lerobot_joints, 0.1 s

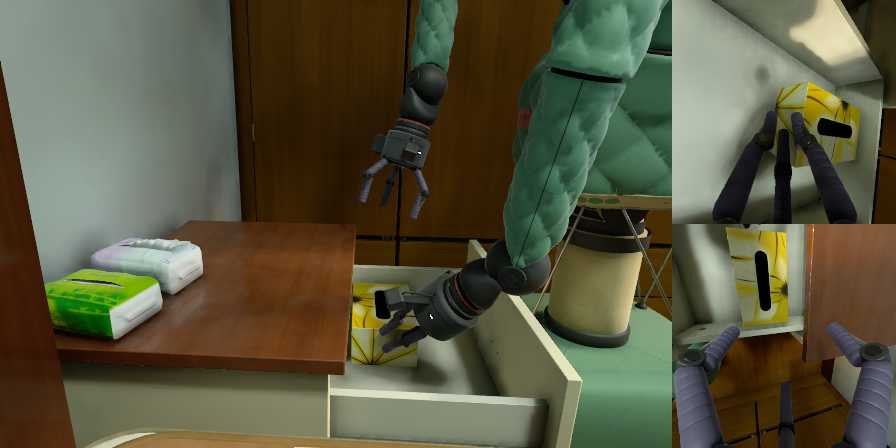R joints -23 51 53 68 76 -15 1, 473 115 501, 28 17 -94, 80 50 33, 102. L joints 52 78 16 75 102 34 74, 465 314 338, 60 -40 -70, 53 -46 71, 20. Torso joints 51. Camera 514 943 713, 6 -96 -28, -100 -7 1
{"right_j1.pos": -23.1, "right_j2.pos": 50.9, "right_j3.pos": 53.0, "right_j4.pos": 67.9, "right_j5.pos": 76.0, "right_j6.pos": -15.5, "right_j7.pos": 0.9, "right_grip.pos": 100, "left_j1.pos": 52.0, "left_j2.pos": 78.0, "left_j3.pos": 16.1, "left_j4.pos": 75.2, "left_j5.pos": 101.6, "left_j6.pos": 34.3, "left_j7.pos": 73.8, "left_grip.pos": 20, "t1.pos": 50.9}

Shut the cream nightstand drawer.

{"right_j1.pos": -23.1, "right_j2.pos": 50.9, "right_j3.pos": 53.0, "right_j4.pos": 67.9, "right_j5.pos": 75.9, "right_j6.pos": -15.5, "right_j7.pos": 1.0, "right_grip.pos": 100, "left_j1.pos": 53.5, "left_j2.pos": 67.9, "left_j3.pos": 18.8, "left_j4.pos": 84.4, "left_j5.pos": 100.4, "left_j6.pos": 33.3, "left_j7.pos": 69.9, "left_grip.pos": 20, "t1.pos": 51.0}
